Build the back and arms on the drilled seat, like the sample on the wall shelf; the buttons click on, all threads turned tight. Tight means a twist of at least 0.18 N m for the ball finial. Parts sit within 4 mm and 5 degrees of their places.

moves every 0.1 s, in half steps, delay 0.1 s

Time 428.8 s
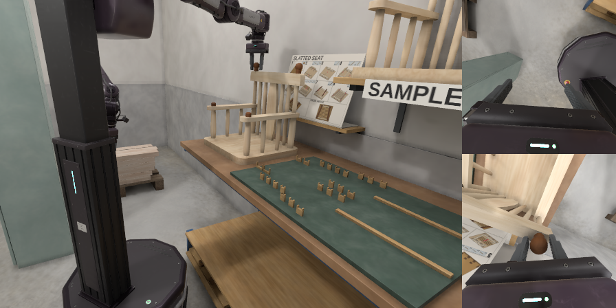C519 R532505612502600502407501537042e491447535 L347604557479597509571521433110e319478581

hold
hold
hold
R494498494500500500460
R494498494500500500460
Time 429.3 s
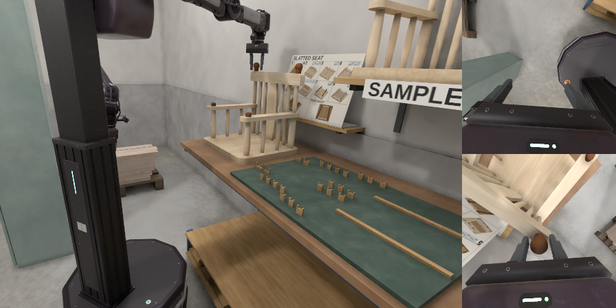C519 R532504612501600501404501528042e491445535 L347604557479597509571521433110e319478581

R496498494500500500460
R496498494500500500461
hold
hold
R496498494500524500500
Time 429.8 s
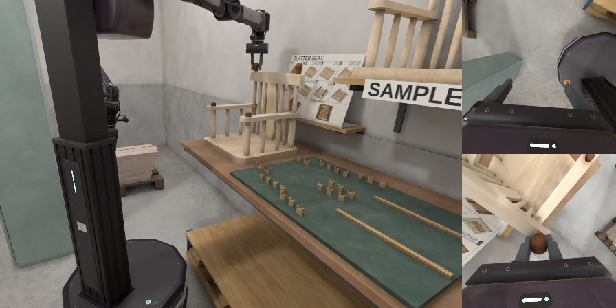C519 R532505612501600501404501528030e491445535 L347604557479597509571522433110e319478581

R496498494502566500500e494524500
R494498494502596502500
R494498494502604502500
R496498494502604502500
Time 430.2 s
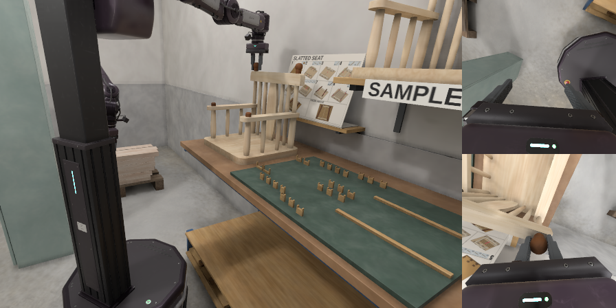C519 R532505612501600501431500572030e489452535 L347604557479597509571522433110e319478581

R496498496504606502500
R496498496504606502500
R496498496504604502500
R496498496504604500500
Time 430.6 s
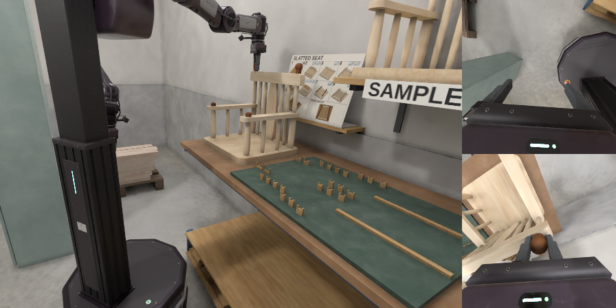C519 R532505612501600501504499600030e486459535 L347604557479597509571522433110e319478581

R496498498504606500500
R498498498504606500500
R498498498502604500500
R498498498502604500500
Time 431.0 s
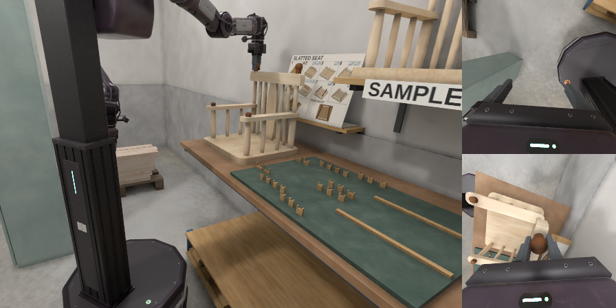C519 R532505612501600501575499566030e484462535 L347604557479597509571522433110e319478581

R498498498502604500500
R498498498502604500500
R498498498502604500500e493472515
R496498498502604500500
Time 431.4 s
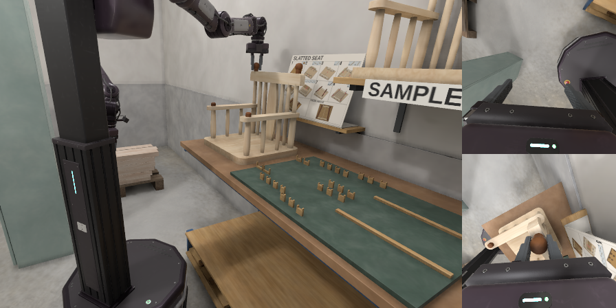C519 R532505612501600501600499493030e482460536 L347604557479597509571522433110e319478581

R496498498502604500500e490452523
R498498498502604502500
R496498496502604502500
R496498496502604502500
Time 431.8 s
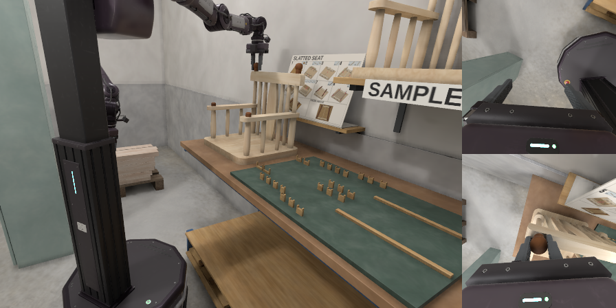C519 R532505612502600501565500424030e481451540 L347604557479597509571522433110e319478581

R496498496504606502500e497470508
R496498496504606502500e500490502
R496500496504604502500e502504498
R496500496504604502500e502504498
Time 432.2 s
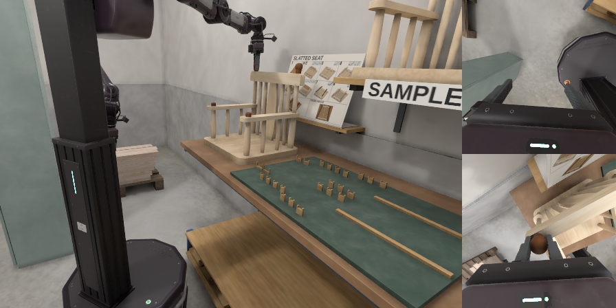C519 R532505612501600500490500400030e480448541 L347604557479597509571521433110e319478581

R498500496504606500500e500498500
R498500496504606500500e500498500
R498500496504608500500e500500500
R498500494504608500500e502502500
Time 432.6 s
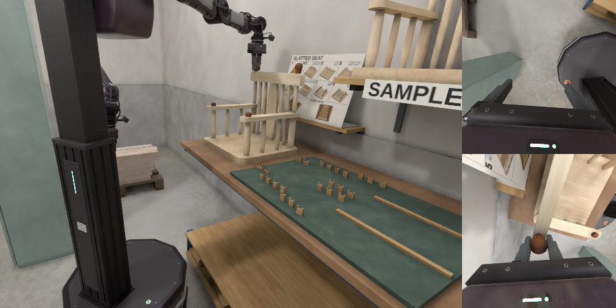C519 R532505613501600501423502436030e480448541 L347604557479597509571521433110e319478581

R498500494502610502500e500496500
R497500492502610502500e504496500
R497500492502610502500e502498500
R496500494502608502500e500490502
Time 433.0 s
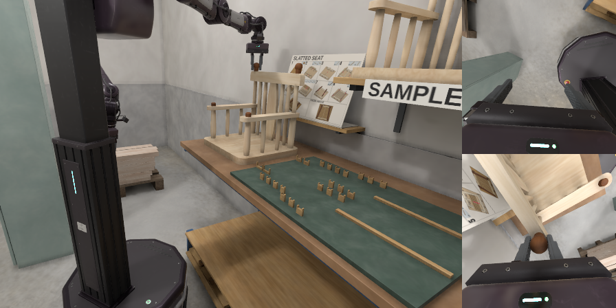C519 R532505613501600502401501510031e480448541 L347604557479597509571522433110e319478581

R497502492500610502500e502488502
R497502492500586502500e498490502
R496502494500542500500e500492502
hold
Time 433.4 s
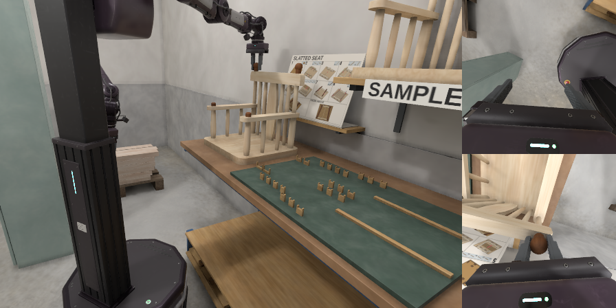C519 R532505612501600502428500570031e480447542 L347604557479597509571522433110e318478581

hold
R498498494500500500500
hold
hold
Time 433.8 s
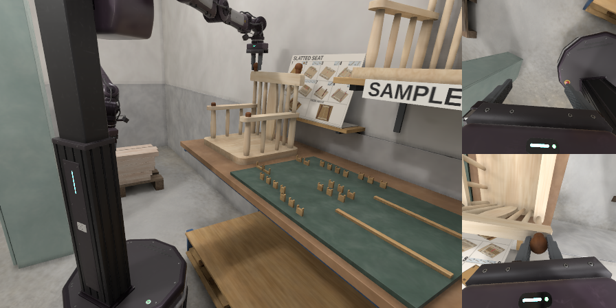C519 R532505613501600501429500571030e480446542 L347604557479597509571522433110e318478581

R496498494
R496498494500500500514
hold
hold
hold
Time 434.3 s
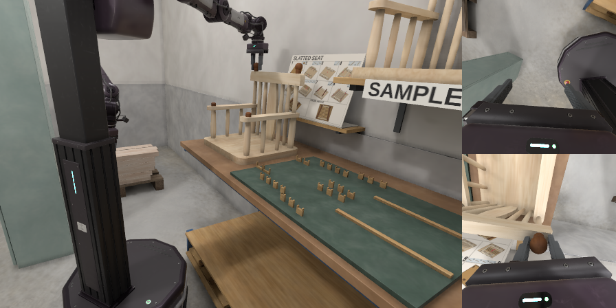C519 R532505613501600501429500571044e480446542 L347604557479597509571521433110e318478581

hold
R497484492
R495468492
R495452492
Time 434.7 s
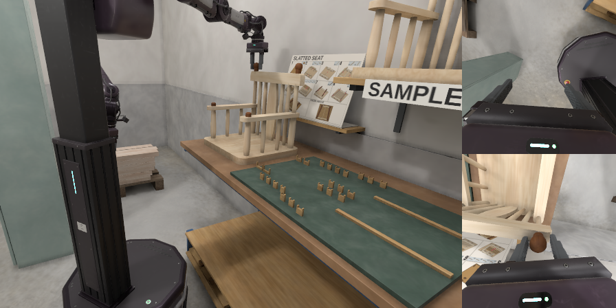C519 R532501613501600501429500571044e480445542 L347604557479597509571521433110e318478581

R497442490
R495436488
R493438485
R491440485
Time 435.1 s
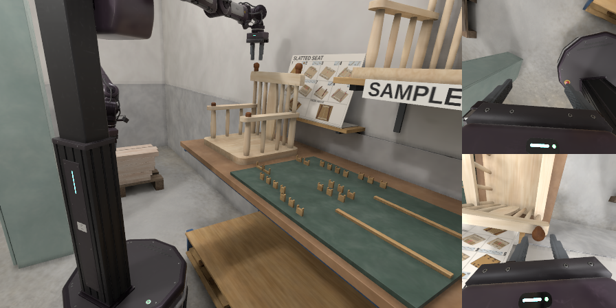C519 R531489612501600501429500571044e480440542 L347604557479597509571521433110e318478581

R491442483
R493452483
R495462486
R495478488
